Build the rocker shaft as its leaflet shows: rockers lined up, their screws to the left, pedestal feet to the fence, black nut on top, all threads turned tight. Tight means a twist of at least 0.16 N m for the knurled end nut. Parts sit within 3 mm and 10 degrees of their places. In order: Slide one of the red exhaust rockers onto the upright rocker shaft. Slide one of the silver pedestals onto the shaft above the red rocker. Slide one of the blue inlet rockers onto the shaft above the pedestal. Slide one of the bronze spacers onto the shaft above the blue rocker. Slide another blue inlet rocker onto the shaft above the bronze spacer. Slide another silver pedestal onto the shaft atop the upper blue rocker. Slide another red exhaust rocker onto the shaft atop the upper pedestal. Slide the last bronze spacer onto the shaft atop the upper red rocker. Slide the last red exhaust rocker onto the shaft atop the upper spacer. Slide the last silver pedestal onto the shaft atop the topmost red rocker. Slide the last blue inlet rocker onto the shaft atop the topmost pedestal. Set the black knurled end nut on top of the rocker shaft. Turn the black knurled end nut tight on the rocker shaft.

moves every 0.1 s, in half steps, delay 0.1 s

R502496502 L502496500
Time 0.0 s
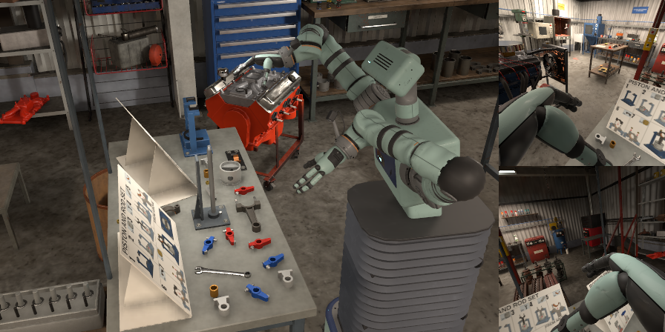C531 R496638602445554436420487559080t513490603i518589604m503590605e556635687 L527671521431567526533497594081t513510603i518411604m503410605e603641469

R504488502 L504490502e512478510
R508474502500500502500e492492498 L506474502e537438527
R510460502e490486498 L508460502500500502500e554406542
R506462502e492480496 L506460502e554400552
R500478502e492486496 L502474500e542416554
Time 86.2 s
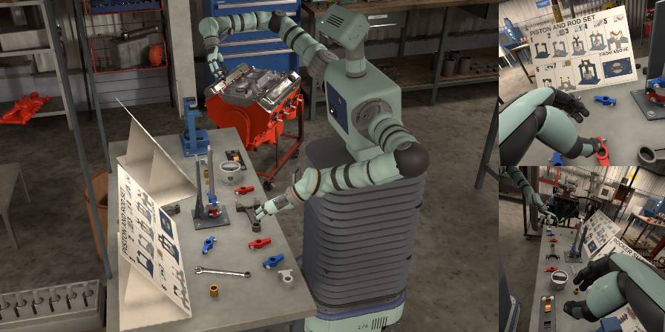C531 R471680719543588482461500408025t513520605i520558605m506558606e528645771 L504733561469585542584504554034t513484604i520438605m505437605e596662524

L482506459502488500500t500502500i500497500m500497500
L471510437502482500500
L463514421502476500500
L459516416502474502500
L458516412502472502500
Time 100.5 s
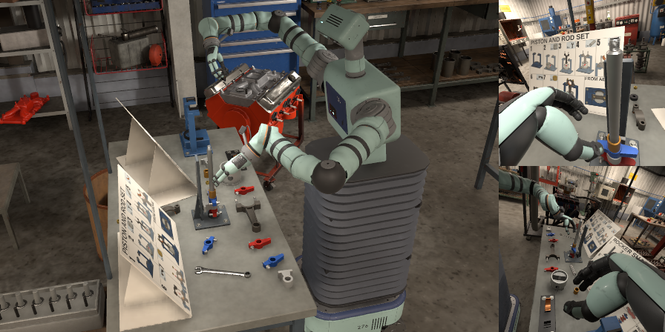C531 R470680719544588482461500408025t513520605i520558605m506558606e528645771 L471719594454582533559501581044t512489604i520433605m505433605e548683538

L500498494496502496500
L496498488494506492500e498506502
L493500480489508486500e500518502
L491502470487512478500e502528504
L492504460487516473500e504536504
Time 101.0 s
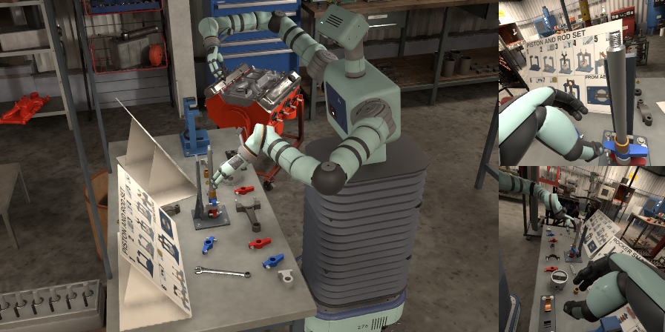C531 R471680719543588482461500408025t513520605i520558605m506558606e528645771 L470720591463588529563501578044t512489604i520433605m505432605e548685538

L498510450487522469500e508542504
L504514442491530464500e510548506
L511518435496538460500e514552505
L523524429504546462500e518556507
L533528425513552465500e524558507
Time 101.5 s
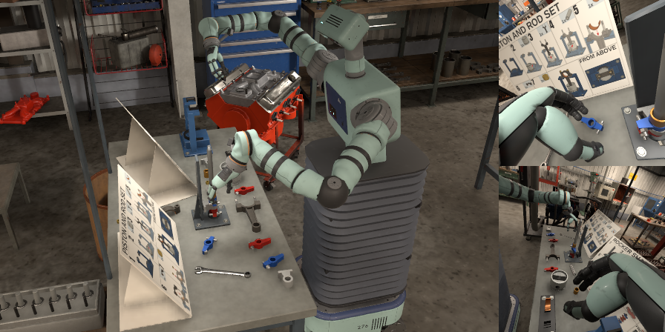C531 R471680719543588482461500408025t513520605i520558605m506558606e528645771 L472725575503596527580481557044t512489604i520433605m505432605e551696539

L543532420521558473500e528556509
L553536420529562485500e532558509
L561538421534562499500e536554509
L567544423536560511500e538550508
L567544427537554523500e536546511
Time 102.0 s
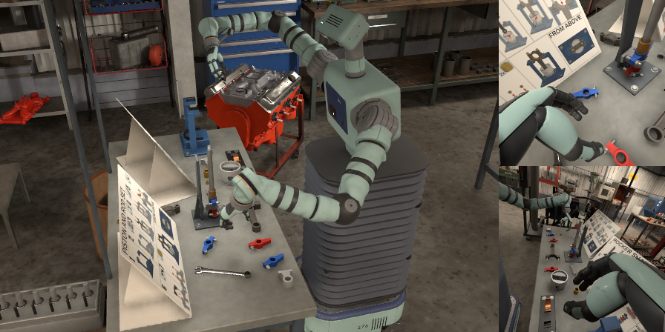C531 R471680719543588482461500408025t513520605i520558605m506558606e528645771 L487735554536585539593462498044t512489604i520433605m505432605e561712540

L567544435533544531500e534540511
L564540443529534535500e534534509
L558536452523526535500e528526509
L549530464515520531500
L537520474511512526500
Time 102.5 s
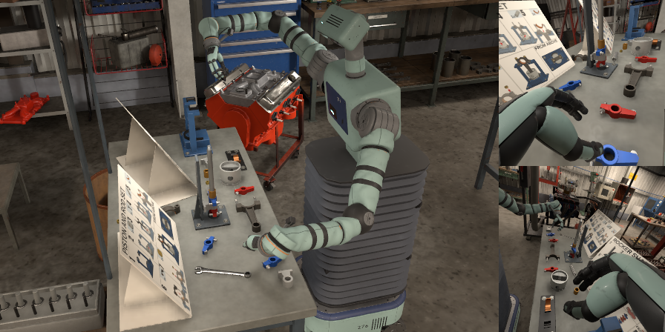C531 R471680719543588482461500408025t513520605i520558605m506558606e528645771 L504747538525582552591499459044t512489604i520433605m505432605e572723543

L525514485507506518500
L514506493502504508500
hold
hold
hold
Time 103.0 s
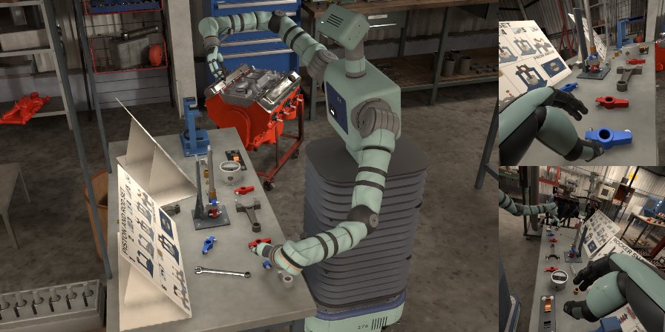C531 R471680719543588482461500408025t513520605i520558605m506558606e528645771 L508750535518582555588511455044t512489604i520433605m505432605e576726543

hold
hold
L500494502
hold
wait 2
L504504508500504500500
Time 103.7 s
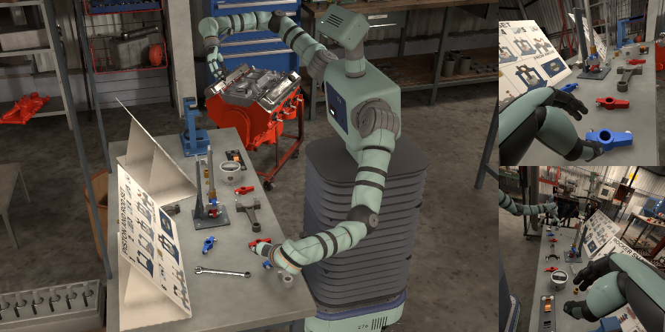C531 R471680719543588482461500408025t513520605i520558605m506558606e528645771 L507750535519582554588510455044t512489604i520433605m505432605e575725543

L507510516500508502500
L509518524500512502500
L511526526500514500500
L509528518500512500500
L504528510
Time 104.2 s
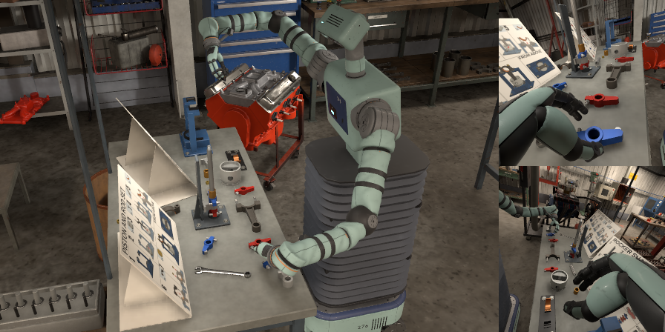C531 R471680719543588482461500408025t513520605i520558605m506558606e528645771 L509755540523582552584511446044t512489604i520433605m505432605e576727545

L502524504
L502518502
hold
L502500500
hold
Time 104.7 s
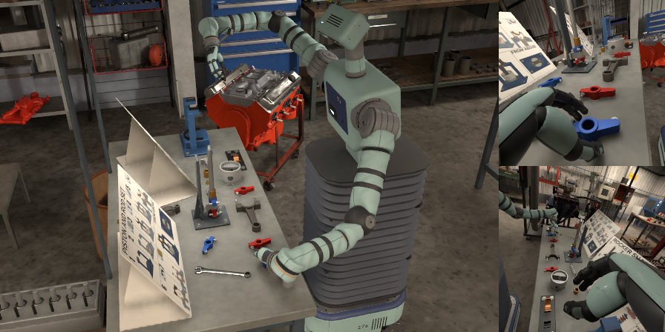C531 R471680719543588482461500408025t513520605i520558605m506558606e528645771 L510761541524582552583511445044t512489604i520433605m505432605e575729547

L502496500
Lt501496500i500503500m500503500
Lt501494500i500505500m500505500
Li500505500
Lt500495500i500505500m500505500
Lt500496500i500505500m500505500
Lt500496500i500505500m500505500
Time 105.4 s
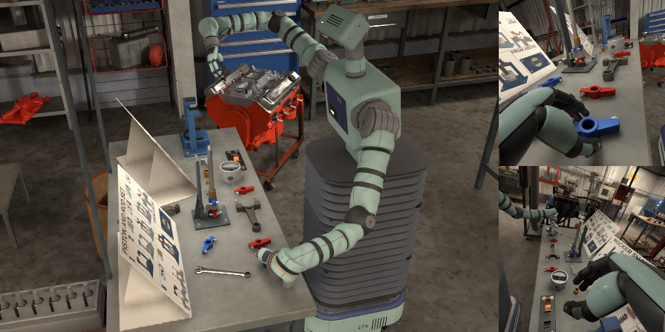C531 R471680719543588482461500408025t513520605i520558605m506558606e528645771 L510761541524582552583511445033t513483604i520438605m505438605e575729547

Lt500496500i500505500m500505500
Lt500496500i500505500m500505500
Lt500496500i500506500m500505500
Lt500501500i500500499m500502500
Lt500493499i499504499m500502499
Lt501485496i499506498m500505498
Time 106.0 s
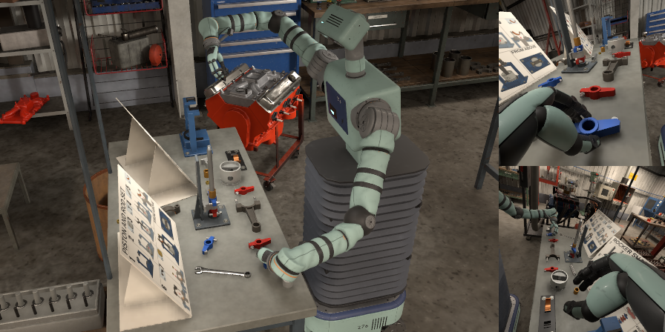C531 R471680719543588482461500408025t513520605i520558605m506558606e528645771 L509761541524582552583511445024t513481605i520444606m505444606e575729547

L502494500t501479494i499510498m500507497
L502474502t501481494m500508497
L498450504t501481494i499511497m500509496e504494492
L487432519500488500500e506498496
L475420533500476500500e512504502
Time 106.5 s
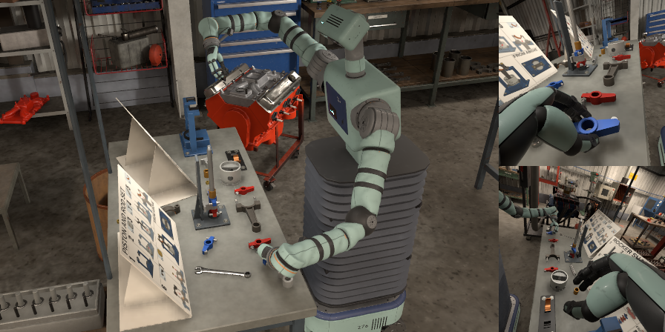C531 R471680719543588482461500408025t513520605i520558605m506558606e528645771 L509755541524582552583511445021t513478604i521445606m505444605e576728546

L468416543500470500500t502481494i498510497e508508506
L464418547502468500500e500510510
L462418550502466502500e492508510
L462418548502466502500e488502506
L466416545502466500500e482496503
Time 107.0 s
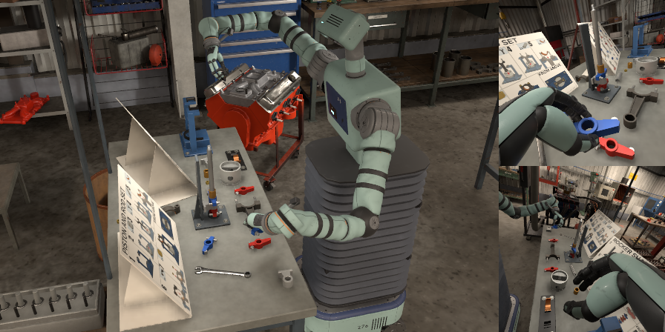C531 R471680719543588482461500408025t513520605i520558605m506558606e528645771 L499733552509583556595510470021t512478604i520445605m505445605e577730547

L468414545502466500500e476490499
L468414543502466502500e472484495
L468414541502466502500e466476491
L468414543500466502500t503481494e460468490
L468414545500468500500e451458488
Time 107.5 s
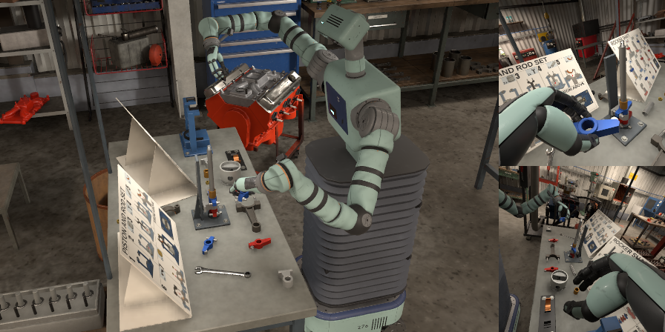C531 R471680719543588482461500408025t513520605i520558605m506558606e528645771 L488710565490582556599510503021t512478604i520445605m505445605e571726545

L466416547502468500500e444452492
L462422552502466502500e438448498
L454434560500466502500e432448509
L451446564500466502500e427450521
L451460564502468502500e429460533
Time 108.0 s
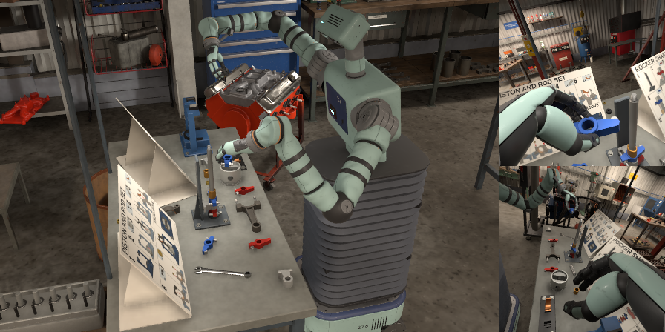C531 R471680719543588482461500408025t513520605i520558605m506558606e528645771 L476689579473583549593510535021t513478604i520445605m505445605e555712544

L452476560500472502500e435470539
L462488548500480500500e449482538
L475496535502486500500
L489498518500492502500
hold
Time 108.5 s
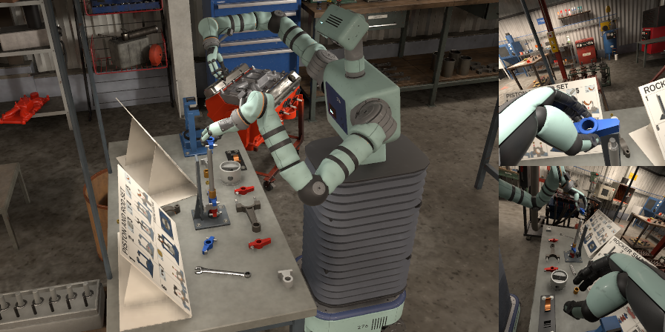C531 R470680720544588482461500408025t513520605i520558605m506558606e528645771 L464684593462582542583510555021t513478604i520445605m505445605e539703552

hold
hold
hold
hold
L504498498
L504498496
